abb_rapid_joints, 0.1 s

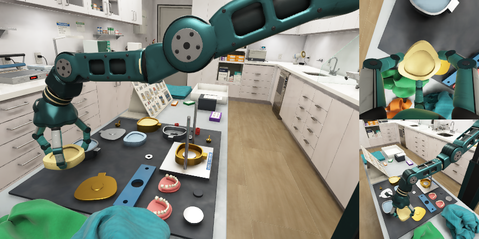R joints 8 57 27 6 -45 171, 706 -77 985, 0 0 -100, -100 2 0, 80, tips 0 -44 152, 45 26 152, -41 24 152. Torso joints 801. Base. Camera 362 345 1287, 8 -92 -38, -99 -11 5
MoveAbsJ [7.7,56.8,27.4,5.9,-44.8,170.6], vmax, fine, tool0;
g_MoveTo 79.7;
Set_thumb [0.0,-44.4,151.8];
Set_index [45.4,26.2,152.0];
Set_middle [-41.3,23.8,151.8];
Set_torso [800.6];
Set_base [0.0,0.0,0.0];

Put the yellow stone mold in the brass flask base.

MoveAbsJ [7.7,56.1,29.5,5.8,-46.0,170.7], vmax, fine, tool0;
g_MoveTo 64.9;
Set_thumb [0.0,-11.5,140.5];
Set_index [2.0,1.1,135.3];
Set_middle [1.5,-0.4,132.3];
Set_base [0.1,0.0,0.0];
